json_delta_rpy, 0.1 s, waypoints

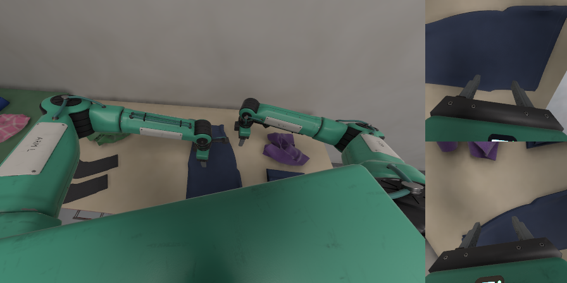R 507 -245 920, 0 0 -100, -96 29 0, 72. L 429 -40 924, 0 -1 -100, -95 30 0, 72. Base. Head -11 57. Camera 124 -16 1547, 53 -11 -84, -20 -98 0

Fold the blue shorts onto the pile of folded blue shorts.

{"right": {"position": {"x": -52.6, "y": 7.8, "z": 0.1}, "rotation": {"roll": 0.0, "pitch": 0.2, "yaw": 0.3}, "grip": 0.62}, "left": {"position": {"x": 29.2, "y": 51.1, "z": -0.1}, "rotation": {"roll": 0.2, "pitch": 0.0, "yaw": 0.5}, "grip": 0.62}, "base": {"forward": 0.2, "left": 0.2, "turn_left": 0.0}, "head": {"pan": -0.4, "tilt": -0.2}}
